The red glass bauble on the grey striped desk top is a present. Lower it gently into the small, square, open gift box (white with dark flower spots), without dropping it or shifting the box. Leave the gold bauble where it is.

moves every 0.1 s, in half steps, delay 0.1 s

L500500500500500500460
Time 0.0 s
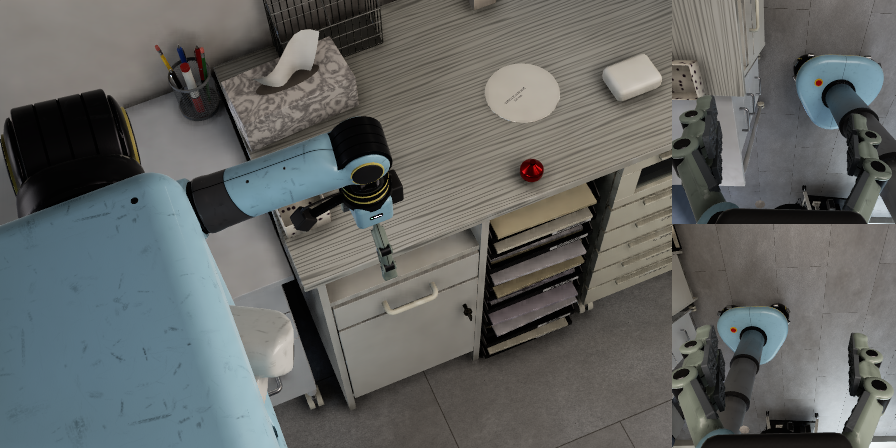C560 R581768300500600501536501407104e511736271 L480796414500600500536500407104e404745393

L508496508500498500500
L524490522502496498500
L544486542502494496500
L562480558504490494500
L570476568504488492500
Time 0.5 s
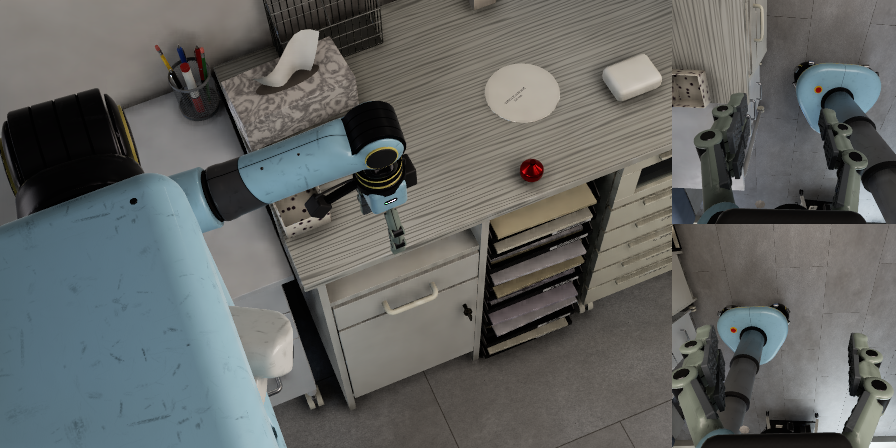C560 R581768300500600501536501407104e511736271 L487794420501600501539500408064e409745396

L572474572506488492500
L574474572506488492500
L576472570506488492500
L574472572506488492500
L574474572506488490500
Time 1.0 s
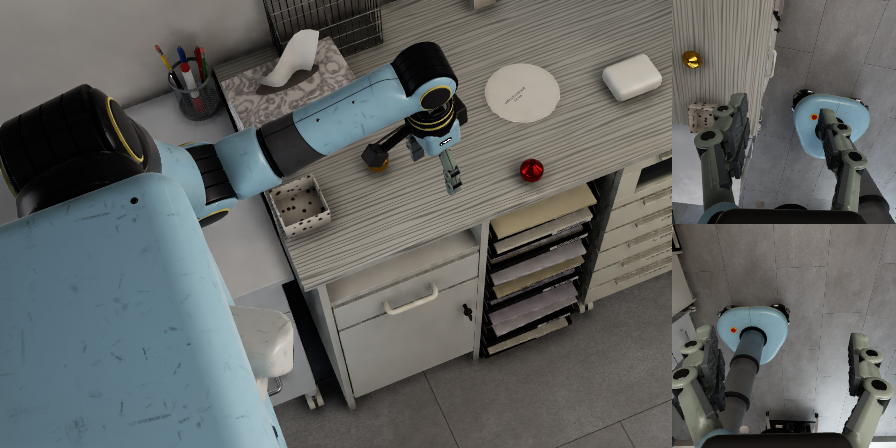C560 R581768300500600501536500407104e511736271 L507788440508600505550501413064e428741406

L574474572506488490500
L574474570506488492500
L574474570506488492500
L574474570508488492500
L572474570508488492500
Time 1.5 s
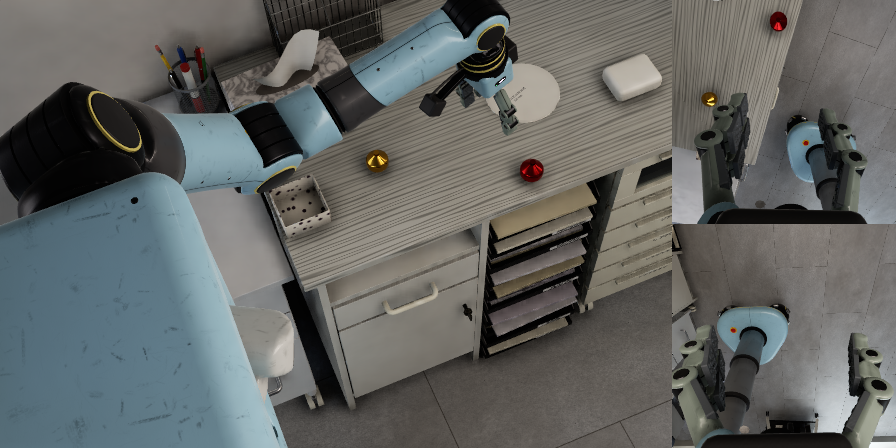C560 R581768300500600501536500407104e511736271 L530781461514598511560500420064e454730414

L570474566506488492500
L556478552506490492500
L536486534504494494500
L516492518
L506496506
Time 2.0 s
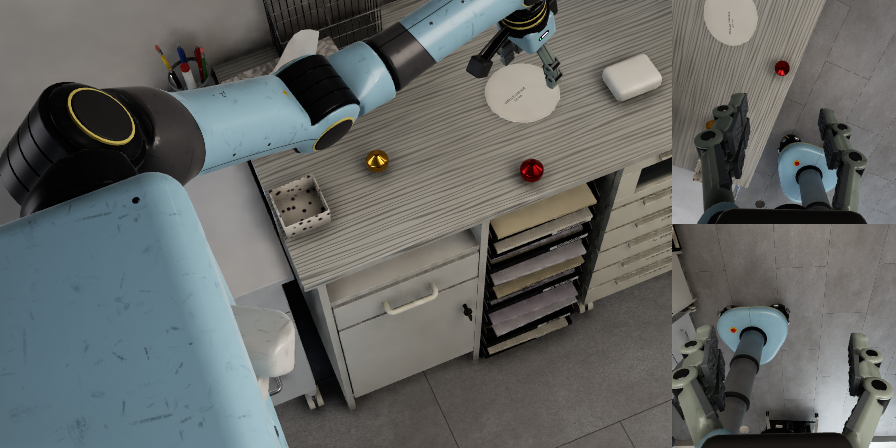C560 R581768300500600501536500407104e511736271 L542777473518597515566499424064e467718417

hold
L500500500502498500500
hold
hold
R498500500 L498500498
R498508500e500510500 L498508498e498512500
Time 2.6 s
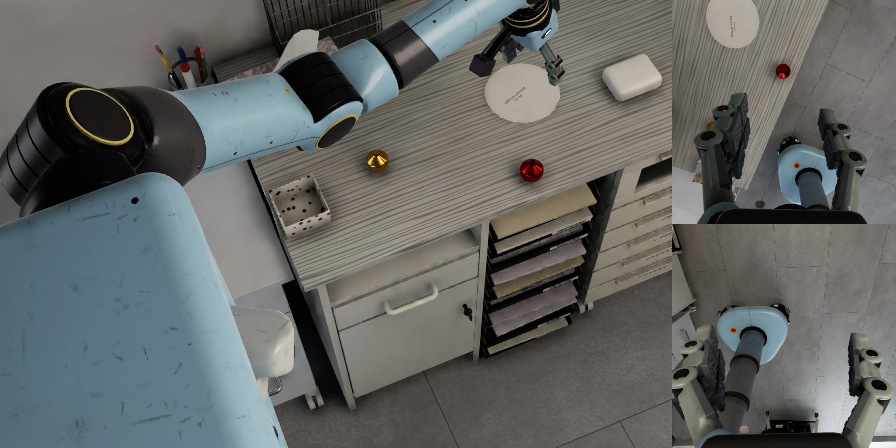C560 R581768300500600501536501407104e511736271 L543776473518597516566500425064e469717417

R498518500e500520500 L500518500e498522500
R500528498e500530500 L500528500e500530500
R500536500e500536500 L500536500e500536500
R500544500e498542500 L498544500e500542500
R498552500e498544498 L500550500e500544500
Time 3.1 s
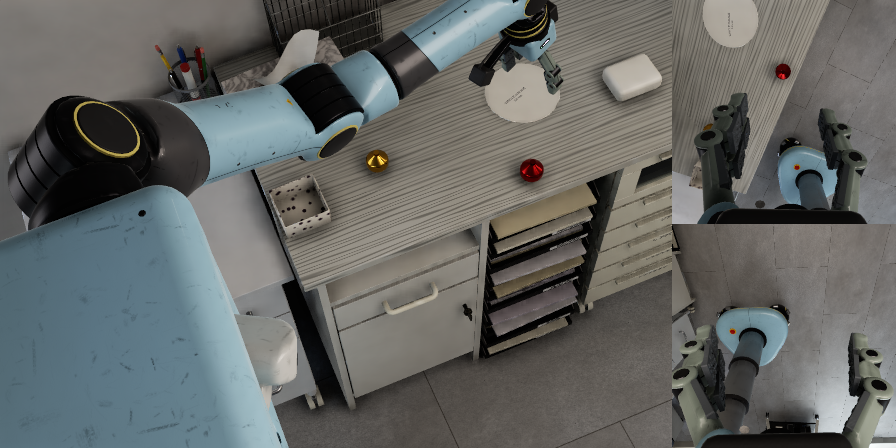C560 R581774300500600501536501407104e511742271 L543783473518597516566500425064e468723417

R498548498e498544498 L500548500e500544500
R500546498e498544498 L500546500e500544500
R500542500e500542500 L498542500e498544500
R500540500e500542500 L498540498e498544500
R500540500e500542500 L500540500e498542500
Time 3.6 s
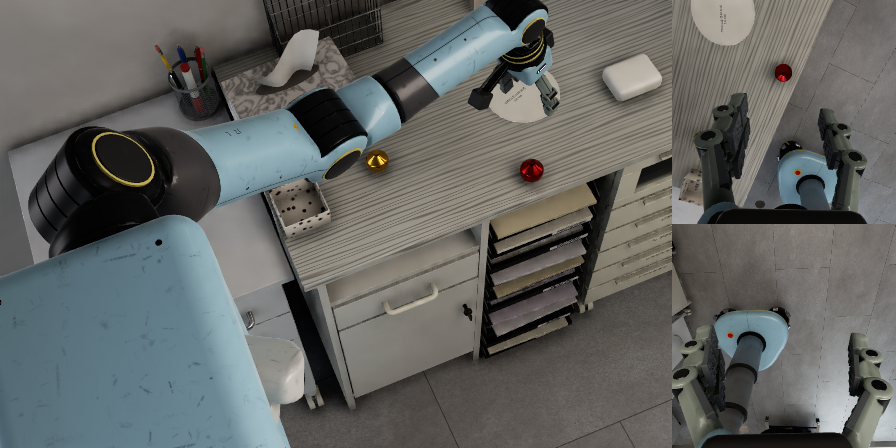C560 R581788299500600501536501407104e511754271 L542796473518597516566500425064e469735417

R498540500e500542500 L500540500e500544500
R498542500e500544500 L500540500e498544500
R500542500e500544500 L498542500e498544500
R500540500e500542500 L498542500e498544500
R500540500e500542500 L500542500e500544500
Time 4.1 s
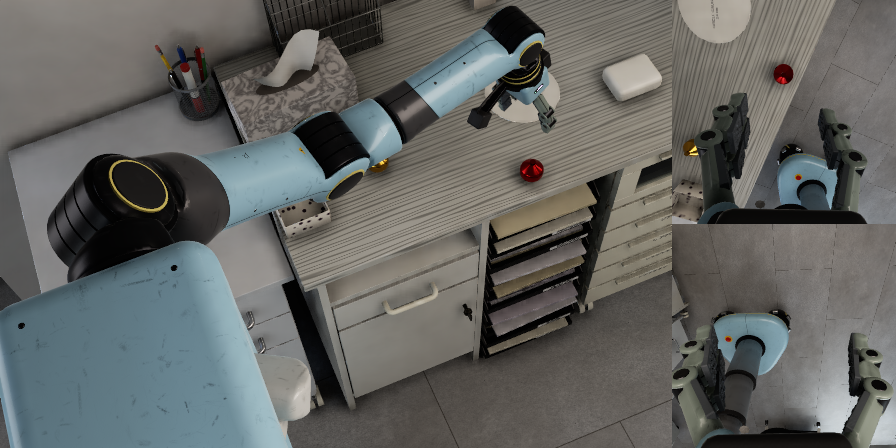C560 R581799300500600501536501407104e511766271 L542807473518597516566500425064e469747417

R498542498e500544500 L500542498e500544500
R498544498e500544500 L500542498e498544500
R500540500e500542500 L498540500e498544500
R500538500e502542500 L498538500e498544500
R500540500e500542500 L500540500e498544500
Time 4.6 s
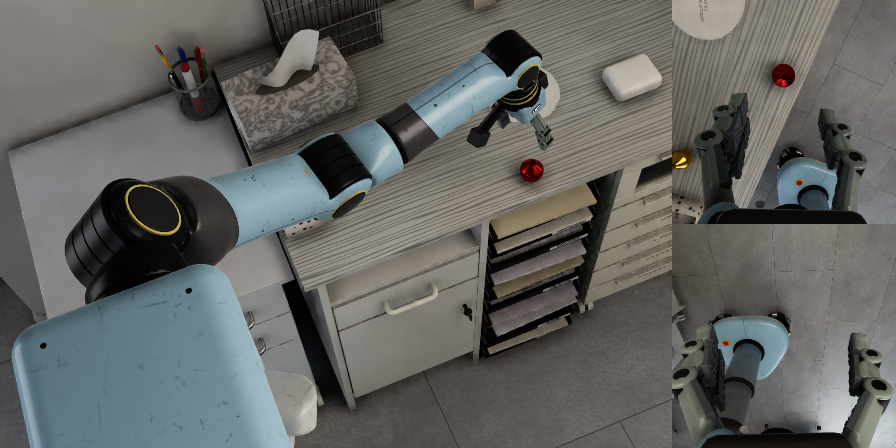C560 R581811300500600501536501407104e511778271 L542819473518597516566500425064e468759417

R498542500e500542500 L500540500e500544500
R498540500e500542500 L500540500e500544500
R500540500e500542500 L498540500e498544500
R500540500e502542500 L498540500e498544500
R500538498e502542500 L500540500e498544500
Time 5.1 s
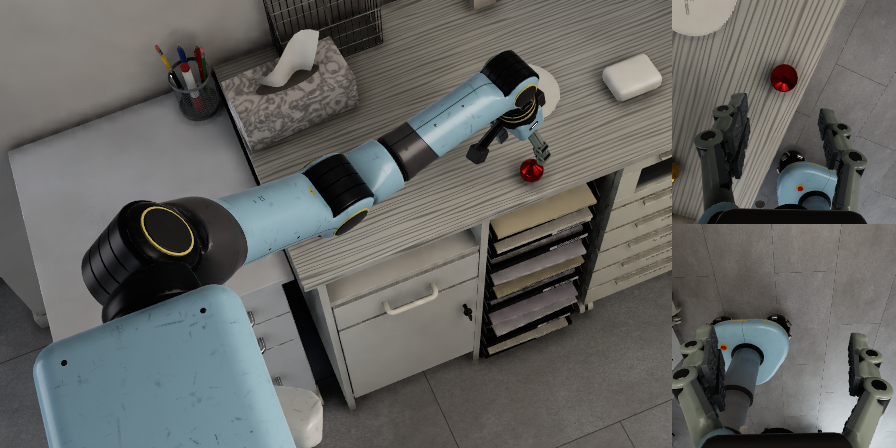C560 R581823300500600501536501407104e511791271 L542831473518597516566500425064e468773417

R500534498e502542500 L500536498e498546502
R500528500e504540502 L500526498e496546502
R498518500e504528502 L500516500e498532502
hold
R500500500 L500500500
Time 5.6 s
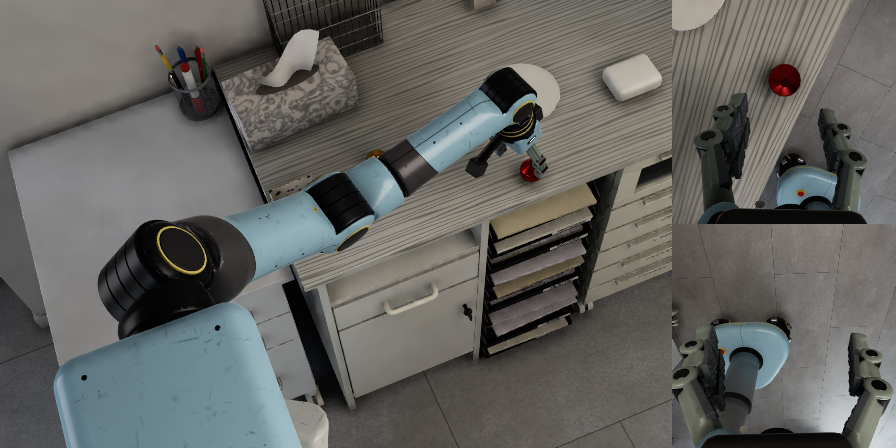C560 R581830300500600501536501407104e512800272 L542839473518597516566500425064e468782418

hold
hold
hold
L504514504504502496500
L510530508508502490500
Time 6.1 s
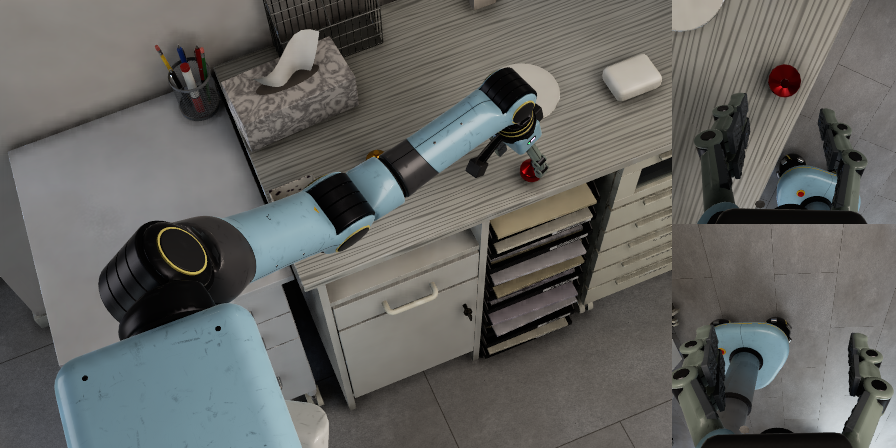C560 R581830300500600501536501407104e512800272 L543839474518597516566500425064e468782418

L514540512510500488500
L514542512508500490500
L512540512506500494500
L510534510
L510530508
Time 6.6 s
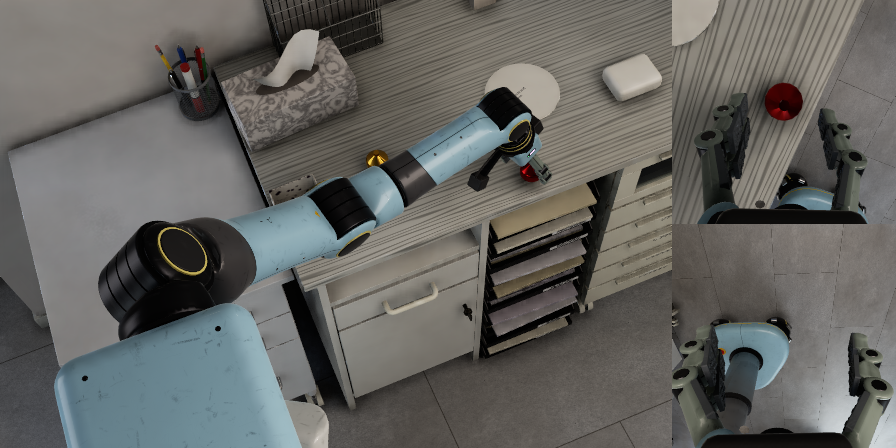C560 R581830300500600501536501407104e512800272 L546849476525594522565500424064e469782416

L508524506
L504514502
hold
hold
hold
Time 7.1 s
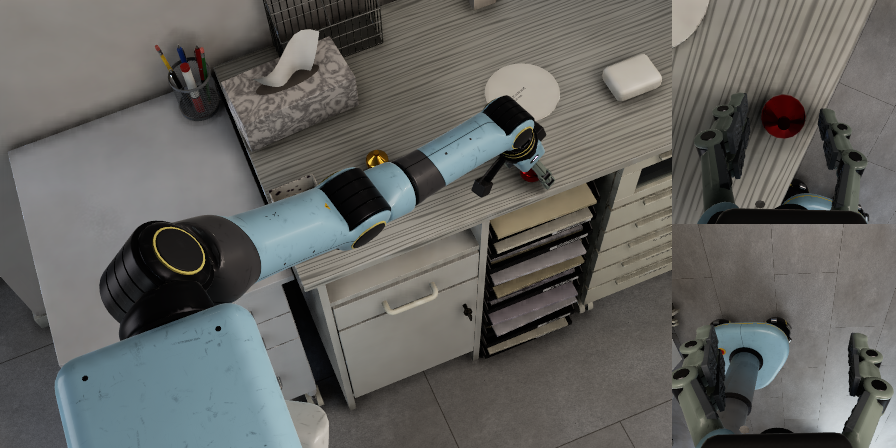C560 R581830300500600501536501407104e512800272 L547854477526594522565500424064e474778417

L500498502500500500474
hold
hold
L498500498
hold
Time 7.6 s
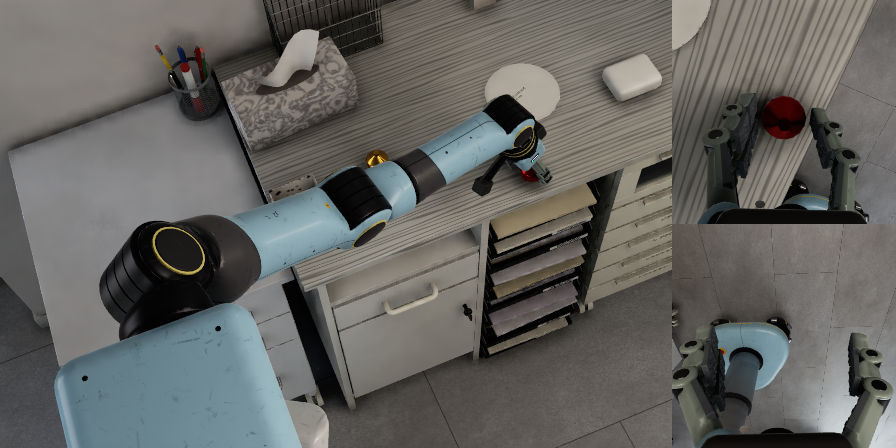C560 R581830300500600501536501407104e512800272 L548854478526594522565500424044e474777417

hold
hold
L500500500500500500497
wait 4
R500496500 L498496500
R500484500e500486500 L500484500e498488500
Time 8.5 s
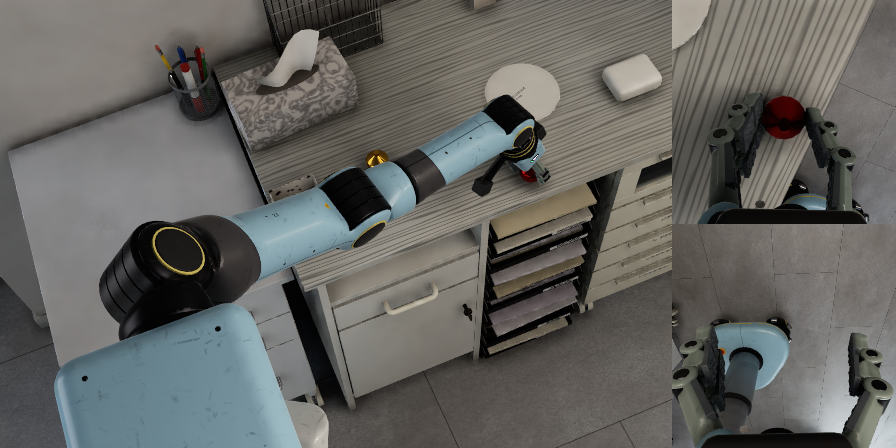C560 R581830300500600501536501407104e512800272 L548854478526594522565500424040e473778417

R500466500e500468500 L500466500e500468500
R500452500e500456500 L500450500500500498500e498456500
R498448498e500454500 L498448498e496458500
R498452500e500456500 L498452500e498456500
R500458500e500458500 L500460500e502454500
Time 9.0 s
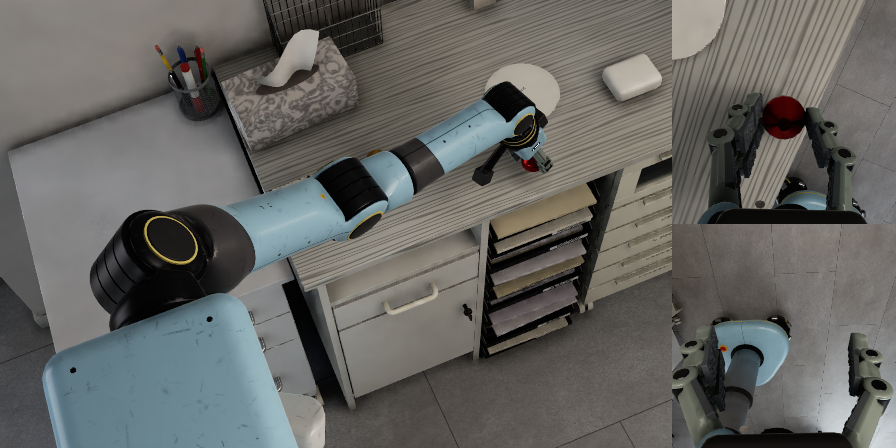C560 R581821300500600501536501407104e512791272 L548845478526594522566500424040e473770417

R500462500e498460500 L500462500e504454500
R500462498e498460498 L500462498e502456498
R498460498e498460500 L500458500e502456500
R498462500e498460500 L498460500e502456500
R498468500e496460500 L498466500e506450500
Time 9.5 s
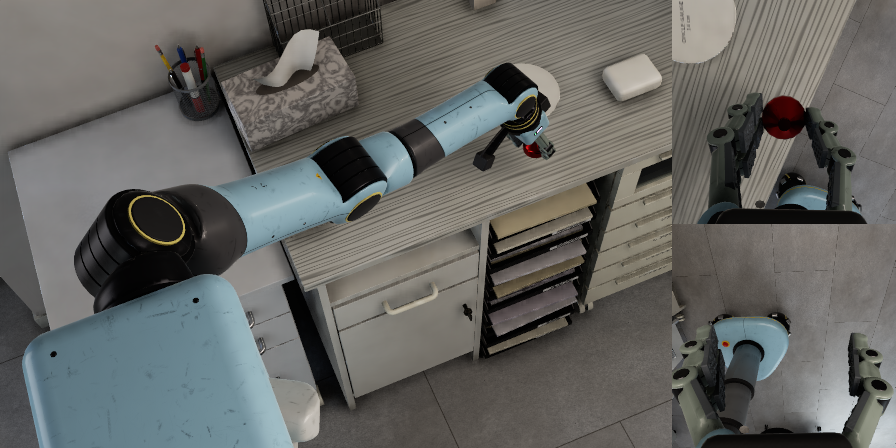C560 R581809299500600501536500407104e512778272 L548833478526594522565500424040e473756417

R500480500e496468498 L498480498e512450500
Le508474500
hold
hold
hold
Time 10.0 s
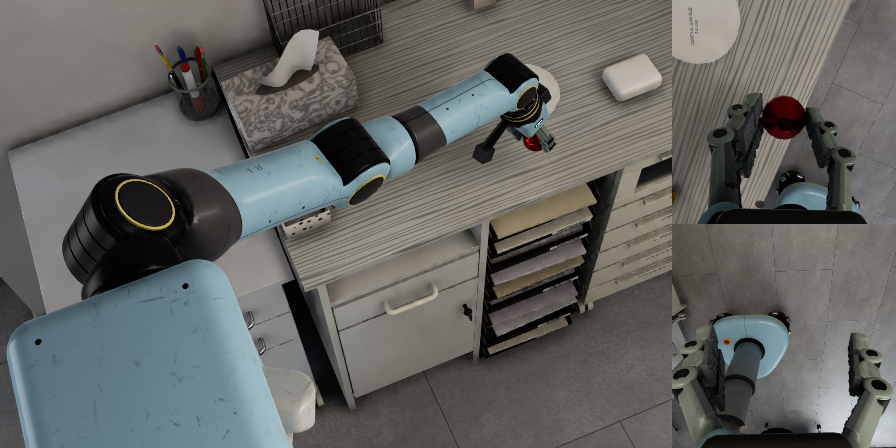C560 R581806300500600501536501407104e511774271 L547830477526594522566500424040e475749417

hold
L478498498500496502500
L454500496498494502500
L424502490496492502500
L406500486494488504500
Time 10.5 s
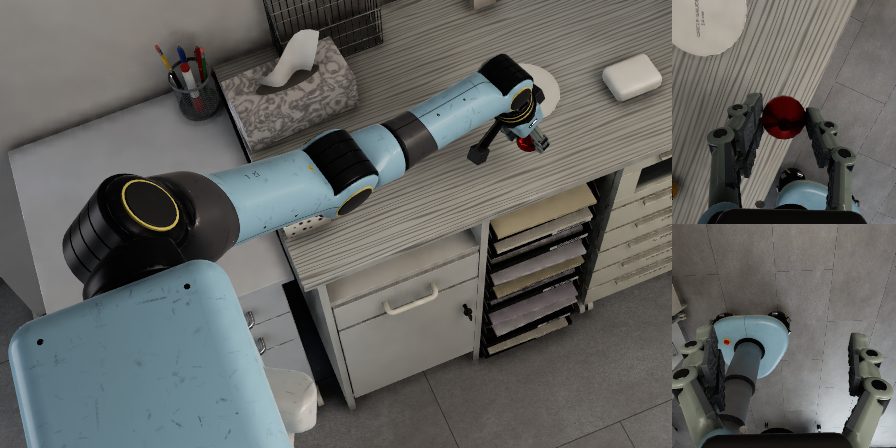C560 R581806300500600501536501407104e511774271 L543829477525594523567500426040e468756416

L394502484494486504500
L392502484492488504500
L392502484492488506500
R498498500 L392502486492486506500
L392502486492486504500
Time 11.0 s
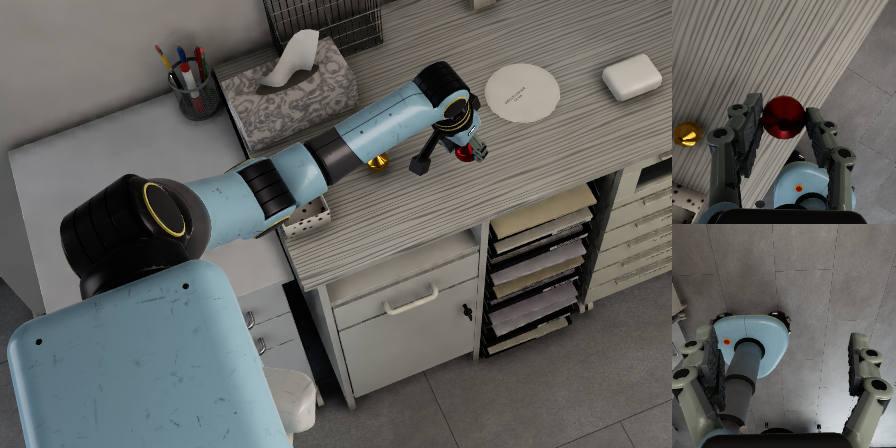C560 R581805300500600501536501407104e511774271 L516829473519596520576499435040e439770418

L392502486492486504500
L392502486492488506500
L392502486492488506500
L390502485492486504500
L390502485492486504500
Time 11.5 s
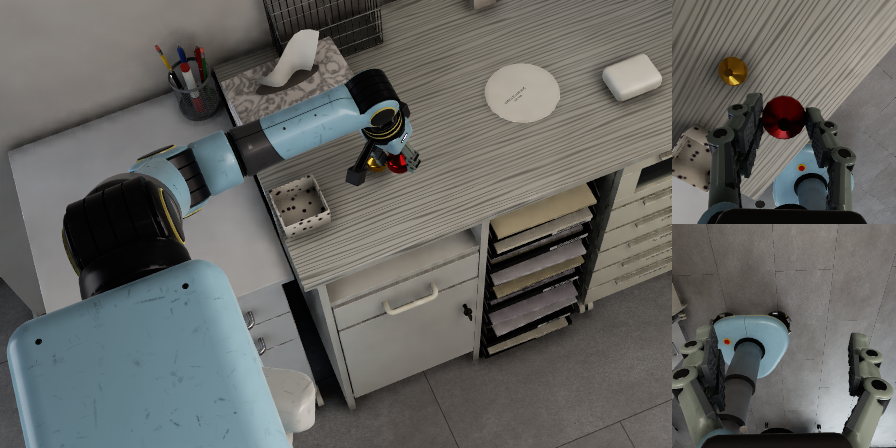C560 R581805300500600501536501407104e511774271 L487830470512598517583499445040e410765424

L390500483492486506500
L392502484492488506500
L394506484492488504500
L400510486492488504500
L422514488494488504500
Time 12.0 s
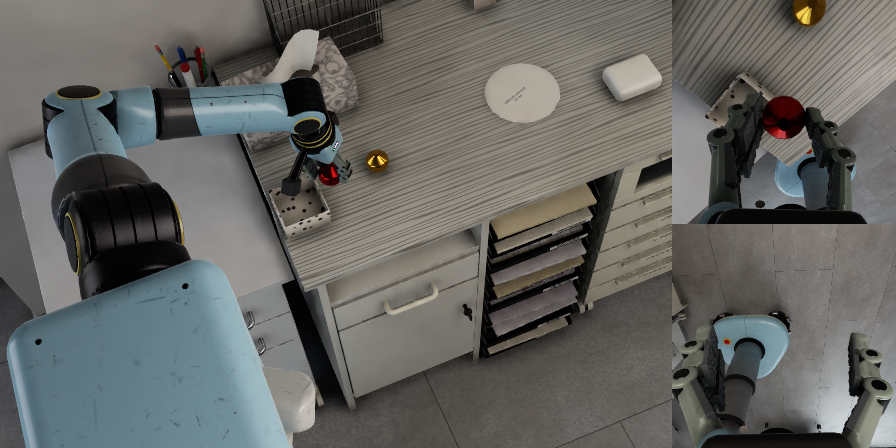C560 R581805300500600501536501407104e511774271 L458831466507599513590499455040e386740434

L448514492494490504500
L472508496
hold
L498500498
hold
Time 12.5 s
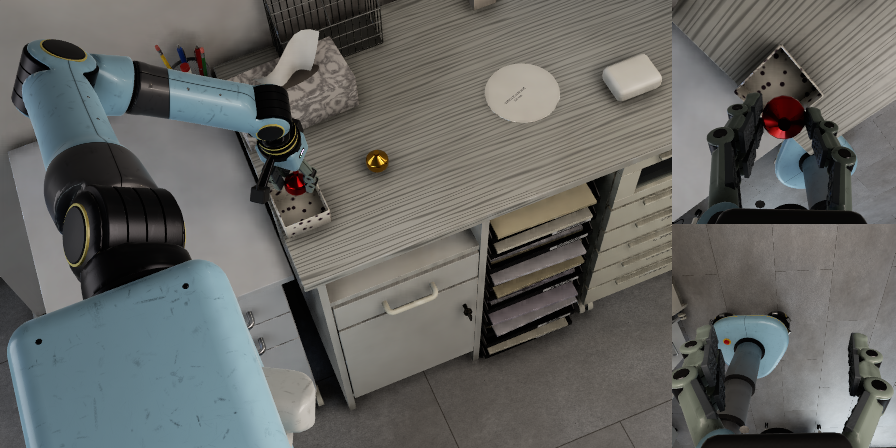C560 R581805300500600501536501407104e511774271 L446833465504599510592500461040e384728439

L500502500
L500518502
L500536502
L500546500
L500548500
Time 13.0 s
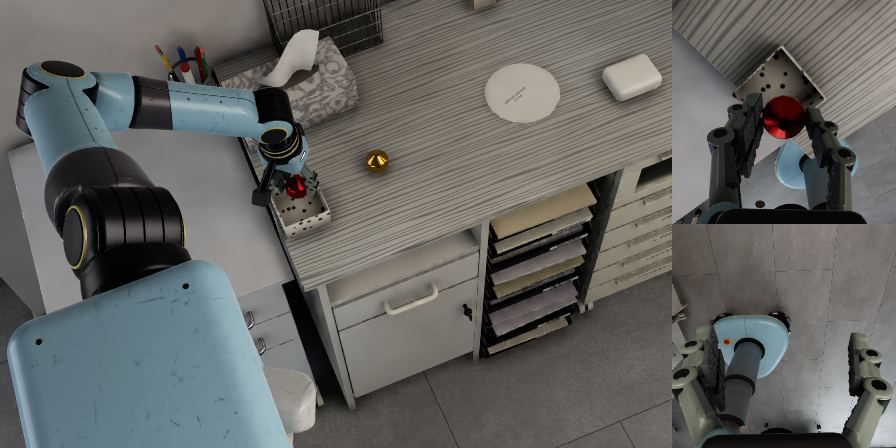C560 R581805300500600501536501407104e511774271 L446838465504599509592500461040e382736434

L500546500
L500540498
L500534498
L500530500
L500522500
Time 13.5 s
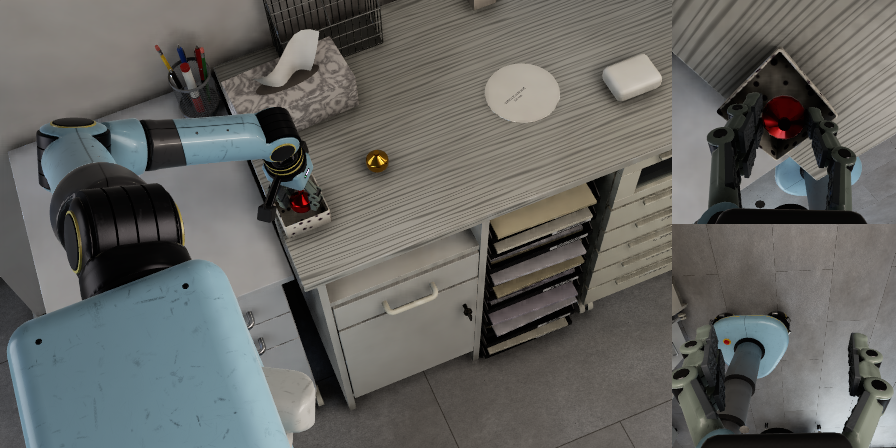C560 R581805300500600501536501407104e511774271 L446849465504599509592500461040e384752425

L500512500
hold
L500502498
hold
hold
